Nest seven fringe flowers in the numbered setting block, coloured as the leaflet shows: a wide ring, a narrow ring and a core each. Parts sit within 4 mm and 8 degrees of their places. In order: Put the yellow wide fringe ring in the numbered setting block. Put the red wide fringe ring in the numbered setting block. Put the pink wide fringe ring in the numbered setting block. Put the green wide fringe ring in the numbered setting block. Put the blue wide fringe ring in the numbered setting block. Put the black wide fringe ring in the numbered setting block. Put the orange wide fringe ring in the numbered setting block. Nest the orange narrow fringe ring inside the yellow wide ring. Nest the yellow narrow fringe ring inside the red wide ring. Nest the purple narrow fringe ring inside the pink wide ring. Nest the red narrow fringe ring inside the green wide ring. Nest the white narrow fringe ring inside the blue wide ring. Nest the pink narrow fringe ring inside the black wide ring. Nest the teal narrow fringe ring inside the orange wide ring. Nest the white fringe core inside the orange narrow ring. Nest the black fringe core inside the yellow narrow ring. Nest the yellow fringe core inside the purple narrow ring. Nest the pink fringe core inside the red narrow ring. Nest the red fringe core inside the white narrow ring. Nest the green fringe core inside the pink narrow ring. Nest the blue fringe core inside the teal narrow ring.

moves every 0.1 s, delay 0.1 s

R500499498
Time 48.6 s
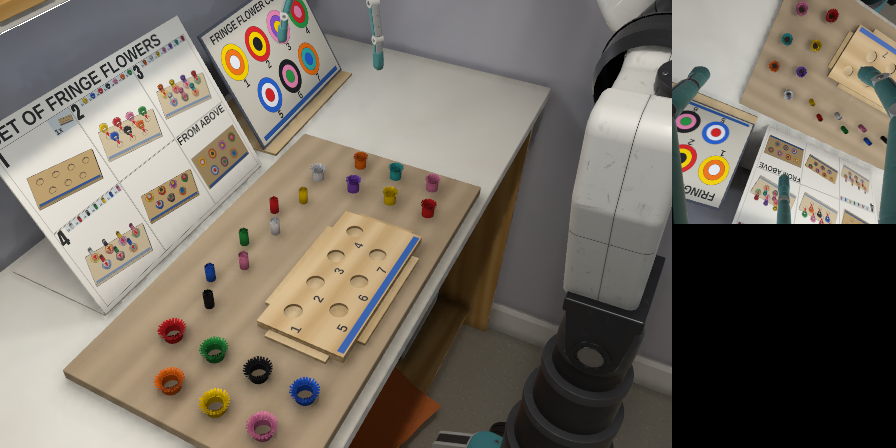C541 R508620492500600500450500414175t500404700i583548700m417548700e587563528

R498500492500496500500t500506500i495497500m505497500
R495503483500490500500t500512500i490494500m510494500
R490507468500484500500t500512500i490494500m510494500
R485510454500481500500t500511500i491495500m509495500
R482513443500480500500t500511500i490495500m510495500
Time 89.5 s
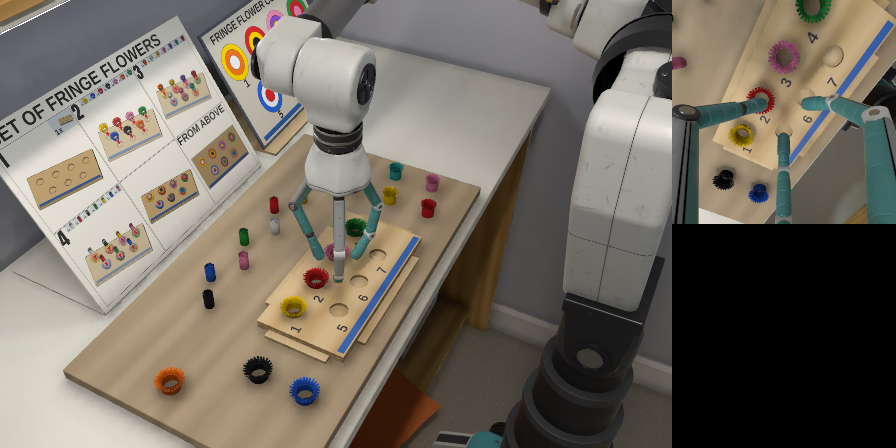C541 R505671417501600501588500453045t500471699i525515700m475514700e535585501

R486503433
R486505433
R486506433
R486508435
R487511439
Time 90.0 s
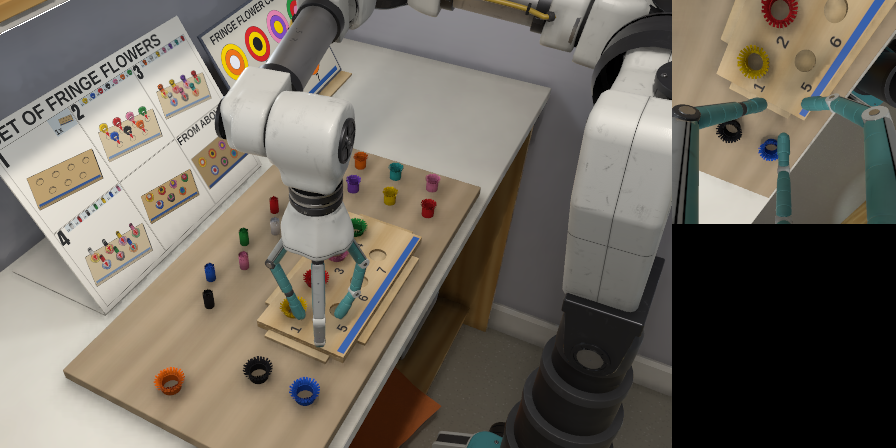C541 R499673391501600501588500453045t500471699i525515700m475514700e521587478

R489513450
R492514464
R496510479
hold
R500501496
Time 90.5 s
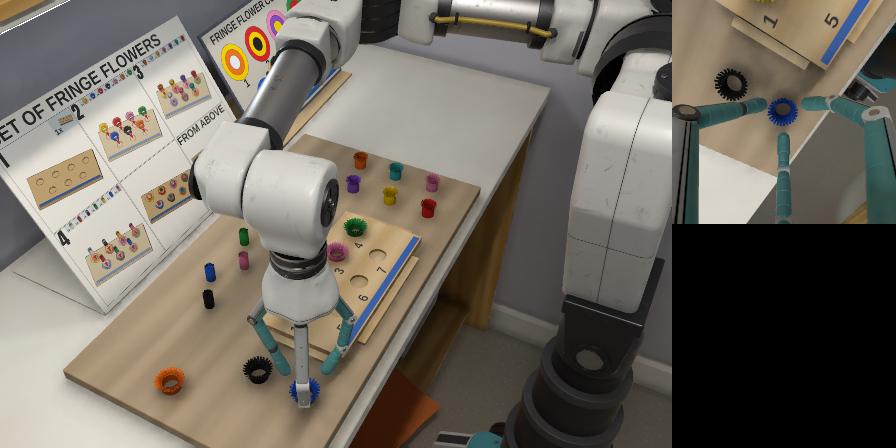C541 R496678374501600501588500453045t500471699i525515700m475514700e515591460

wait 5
R501499500
hold
hold
R501506500
R500512500
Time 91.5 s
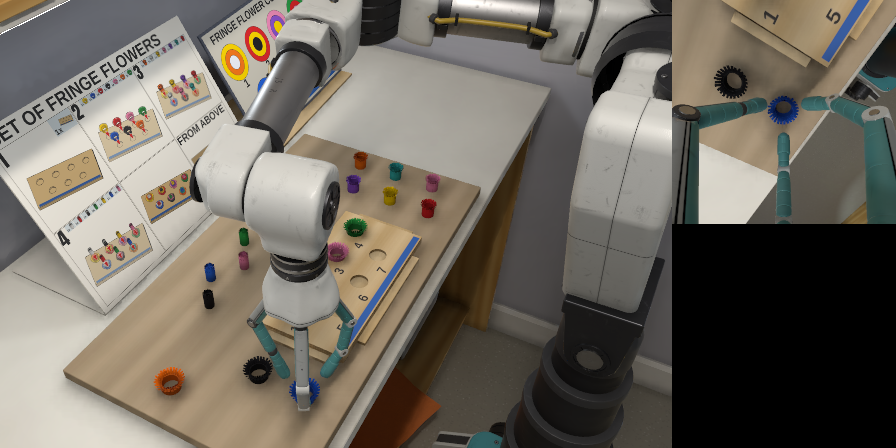C541 R496678374500600500588500453045t500471699i525515700m475514700e515591459

R500516500
R500515500
R501510499
R501505499
hold
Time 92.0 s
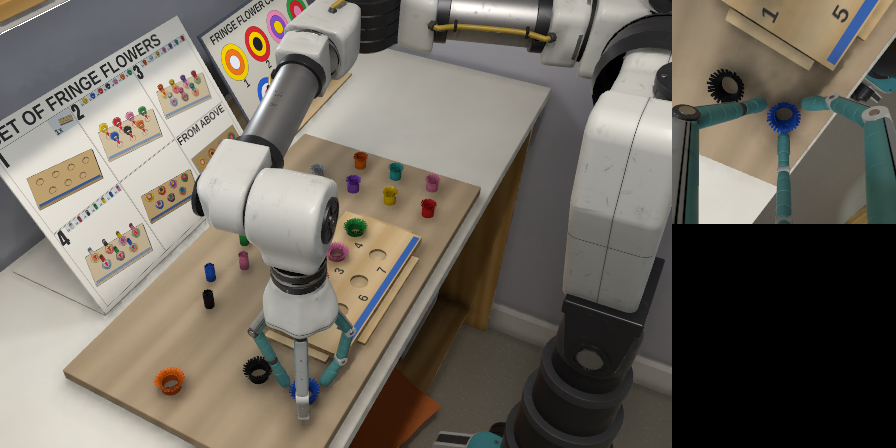C541 R495683374500600500588500453045t500471699i525515700m475514700e514594459

hold
hold
Rt500504500i495497500m505498500
hold
Rt500504500i495497500m505497500
Rt500504500i495497500m505497500
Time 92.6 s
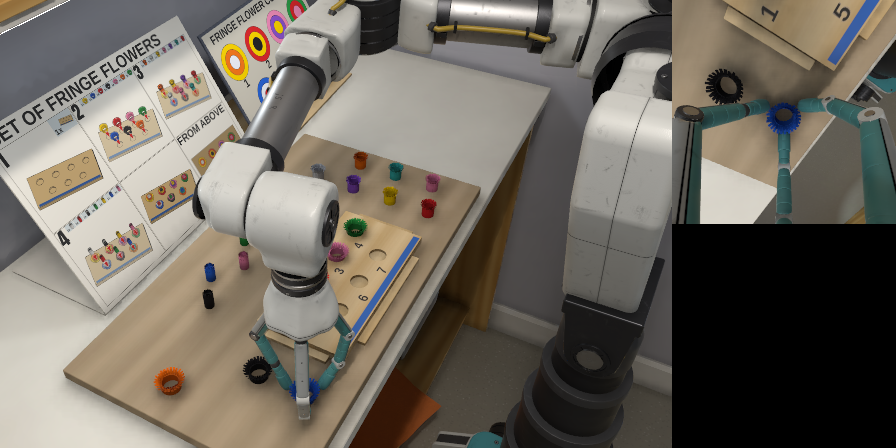C541 R495684374500600500588500453036t500475699i521512700m479512700e514594459

Rt500504500i495497500m505497500
Rt500504500i495497500m505497500
Rt500504500i495497500m505497500
Rt500504500i495497500m505497500
Rt500503499i495497498m505497498
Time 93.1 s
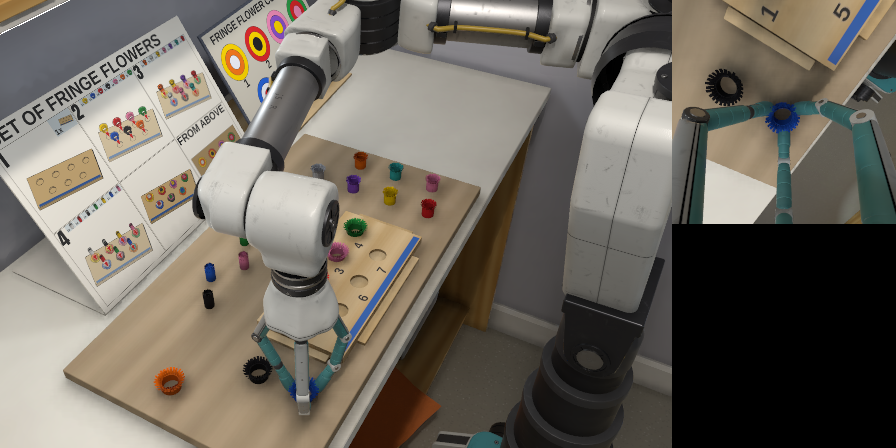C541 R495683374500600500588500453023t500480700i515509700m485508700e514594459

Ri494497497m506497497
R501495501
R503486505t500504499i495497498m505497498
R506478516
R511474531
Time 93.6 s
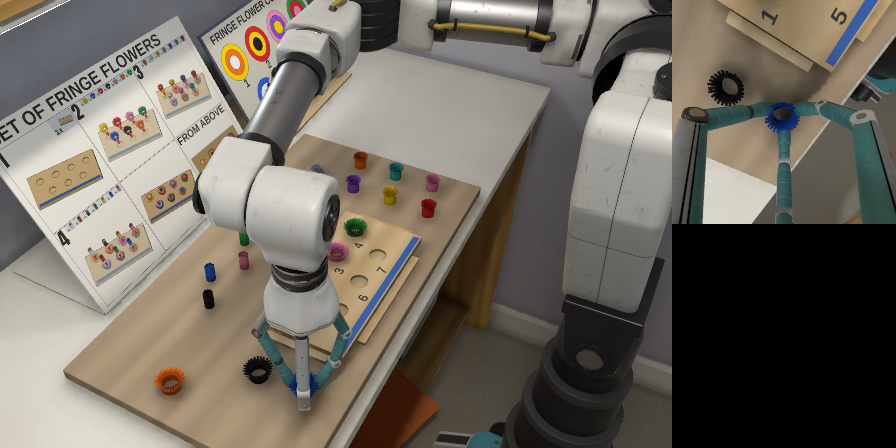C541 R496681375500600500588500453021t500480699i514509699m487508699e515594460

R515476545
R518480555
R520487559
R521494559
R519501552i496496499m503497499
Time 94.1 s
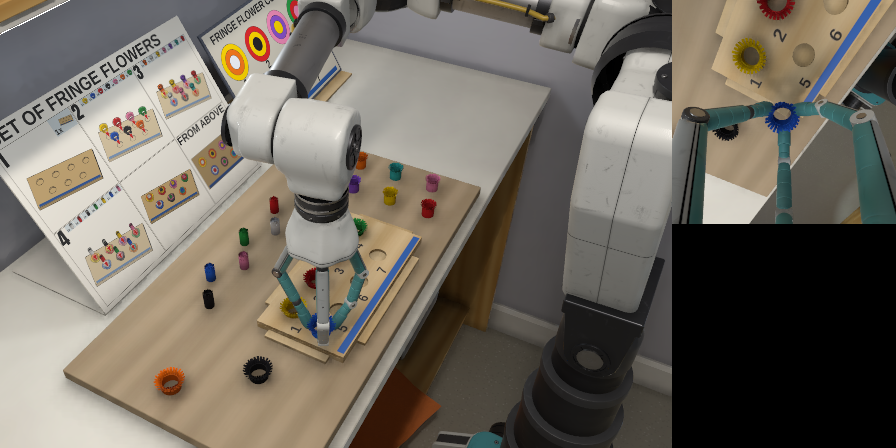C541 R502673394500600500588500453021t500480699i514508699m487508699e521588478

R515507541
R510508526
R505506513
hold
hold
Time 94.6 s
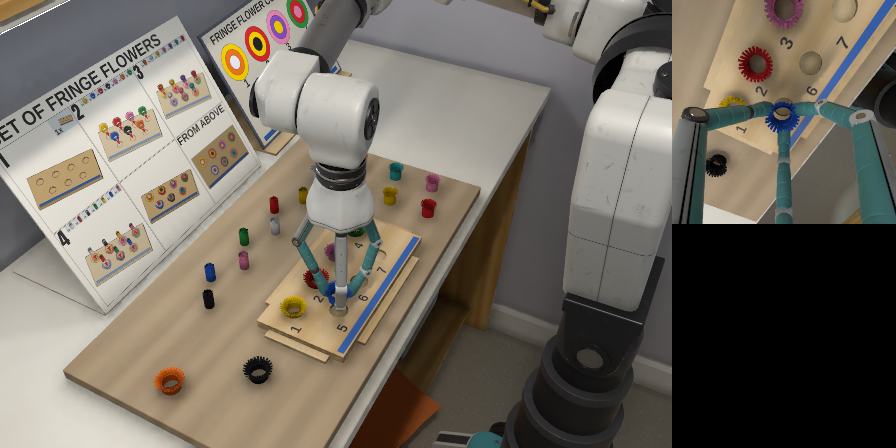C541 R506676408500600500588500453021t500480699i514508700m487508699e528588492

hold
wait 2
Ri496495498
R500499498
hold
hold
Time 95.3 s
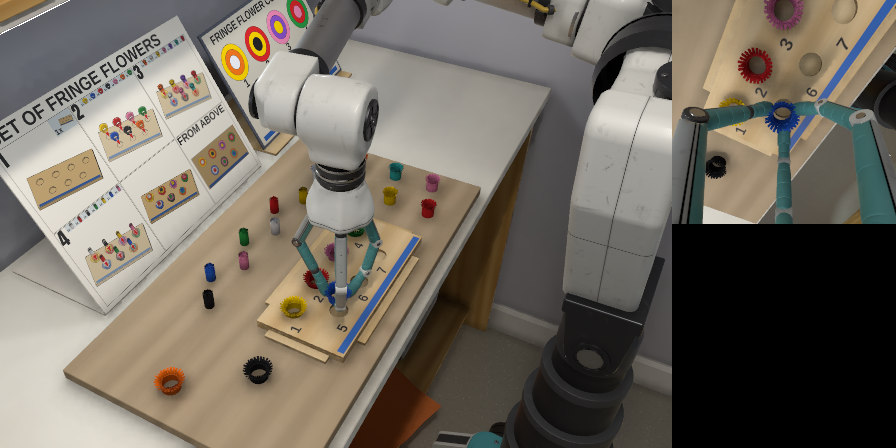C541 R506676408500600500588500453021t500480699i514508700m487508699e528588492

R501504497
R502509496
R503512496e499505500
R502512497m502497499e499504499
R501509498
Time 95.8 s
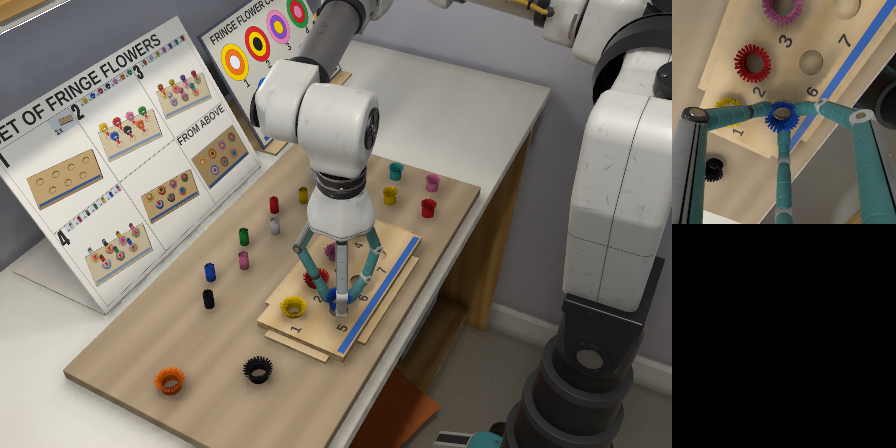C541 R507679407500600500588500453021t500480699i514508700m487508699e528590492

R501506499
R500503499
hold
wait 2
Rt500502499i498498499m501500500
Rt500499500i499500500m500500501
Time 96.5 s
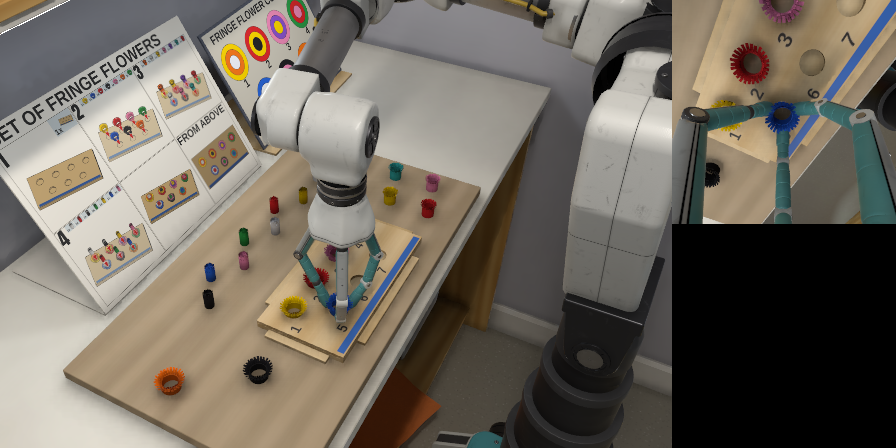C541 R507681407500600500588500453021t500480699i514508700m486507699e527590491

Ri501500500m499500500
Rt500498500i502501500m498501500
Rt500498500i502501500
Rt500497500i503502500m497502500
Rt500492500i510506500m491506500
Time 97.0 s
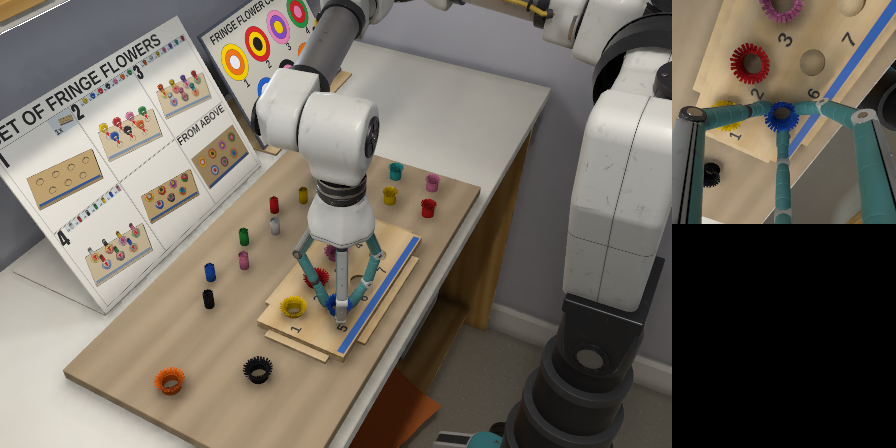C541 R507681407500600500588500453025t500478699i516509699m484507699e527590491

Rt500494500i512507500
Rt500497500i508505500m494505500
Ri502501500
Ri498499500
R499499501
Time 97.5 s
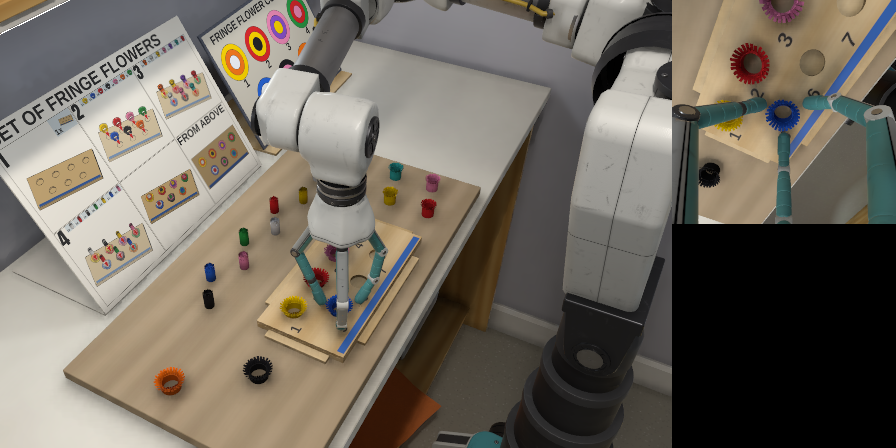C541 R507681407500600500588500453046t500471699i527515699m475514699e527590491

R498498501
hold
hold
hold
R500489499
R498479496
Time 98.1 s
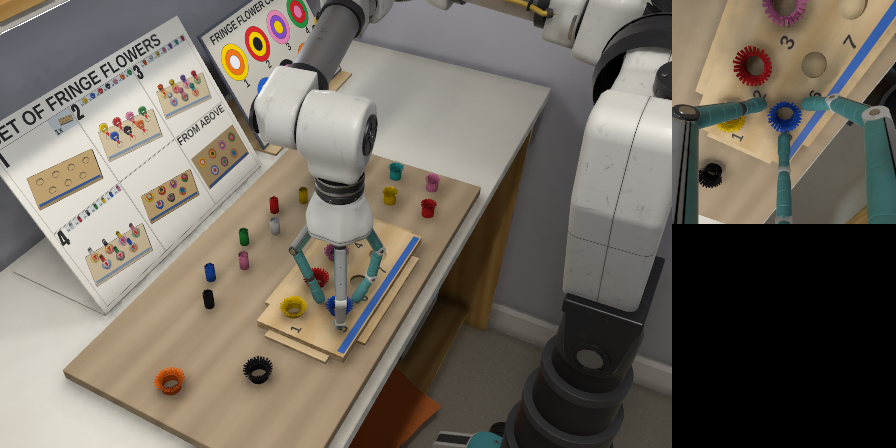C541 R506681408500600500588500453045t500471699i525514699m475514699e528590492

R486474484
R472476470
R459485458
R453494452
R452502450
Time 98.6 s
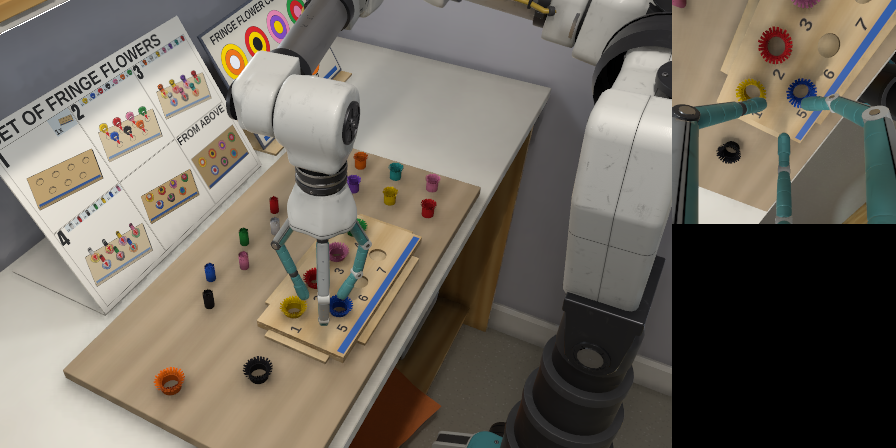C541 R499673401500600500588500453045t500471699i525514699m475514699e524587484

R454508452
R463513462
R473515472
R485511484
R493506492499500502500
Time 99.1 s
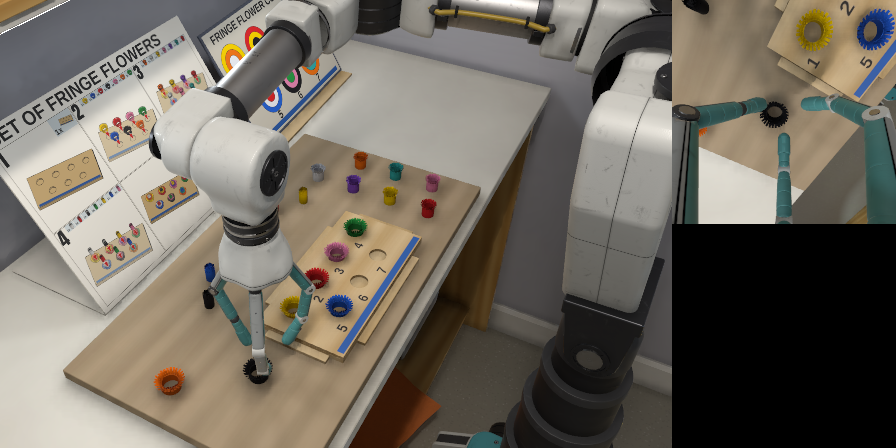C541 R482676384501600500588499453045t500471699i525514699m475514699e516591464

hold
hold
hold
R500506500
R500512500
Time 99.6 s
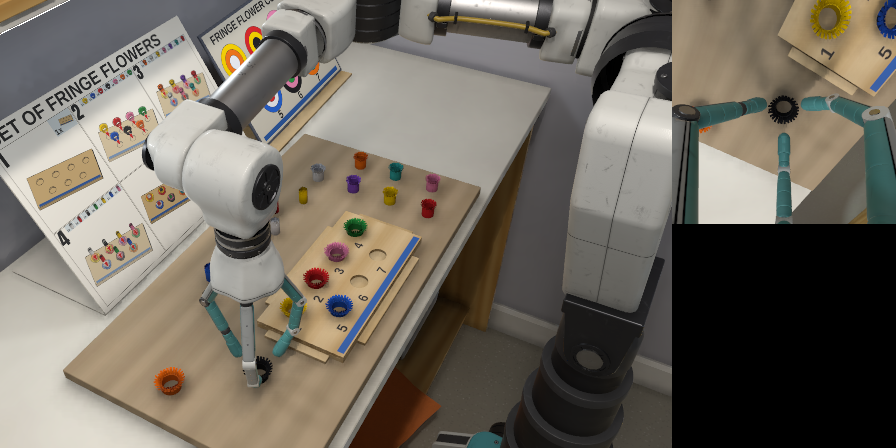C541 R480678382500600500588500453045t500471699i525514699m475514699e515592463

R500516500
R500515499
R501510499
R501505499
hold
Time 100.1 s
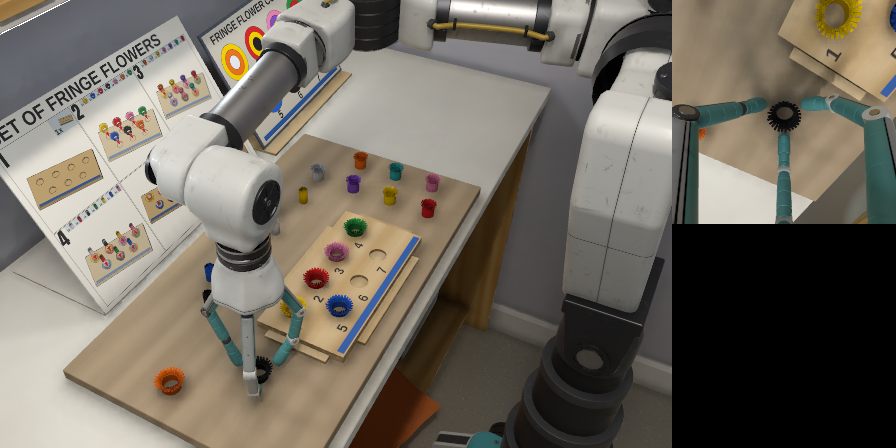C541 R480683382500600500588500453045t500471699i525514699m475514699e515595462

hold
hold
Rt500502500i498499500m502499500
Rt500505500i496498500m504498500
Ri496498500m504498500
Rt500504500i496498500m504497500
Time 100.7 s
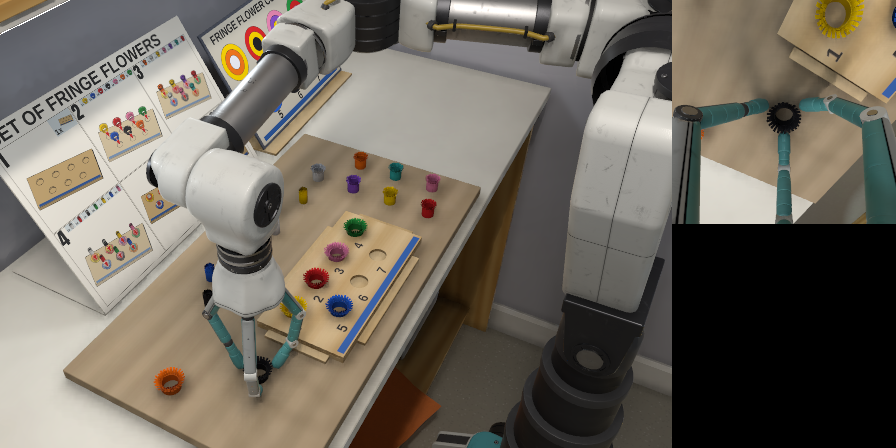C541 R480684382500600500588500453038t500475699i522513699m478513699e515595462

Rt500504500i496498500m504497500
Rt500504500i496498500m504498500
Rt500504500i496498500m504498500
Rt500504500i496498500m504498500
Rt500504500i496497500m504498500
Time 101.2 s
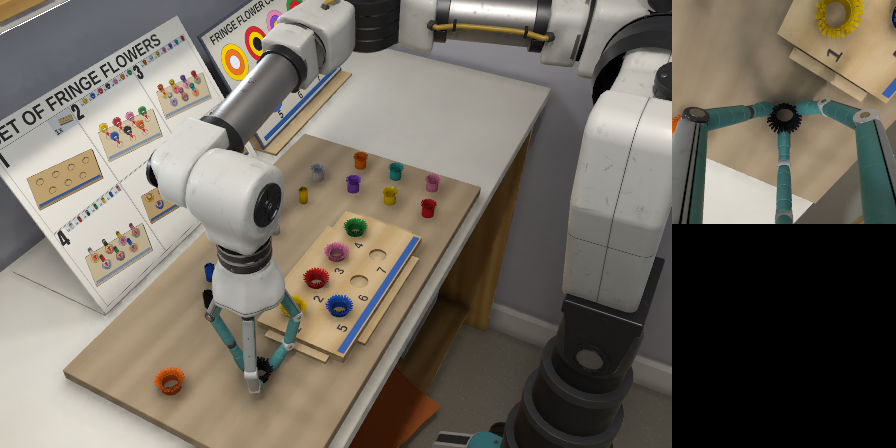C541 R480684382500600500588500453025t500481699i516510699m484509699e515595462

Rt500504500i500499500m501500500
Rt500503499i495497498m505497498
Ri494497498m506496498
R501498500t500503499i492496498m507495498
R504490503i493497498m507497498
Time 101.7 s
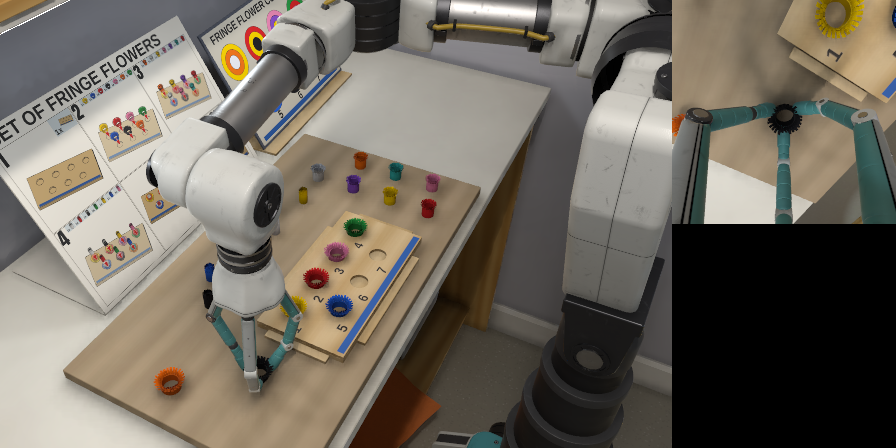C541 R480684382500600500588500453021t500483699i515508699m485508699e515595462

R509481510t500504499
R520475522
R531474536
R540478546
R545483551
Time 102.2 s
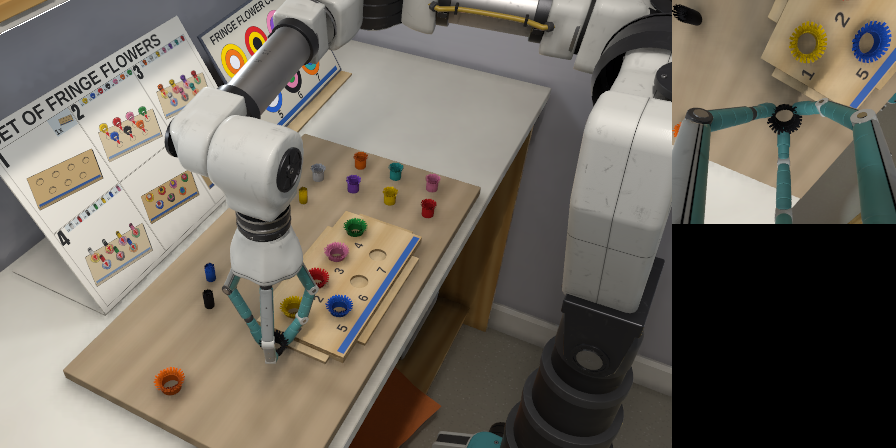C541 R486676390499600499588501453021t500484699i515508699m485508700e517591470

R547489553
R548493554
R547498554
R545502551e538495551
R537507541t500503499i493498498e532500540
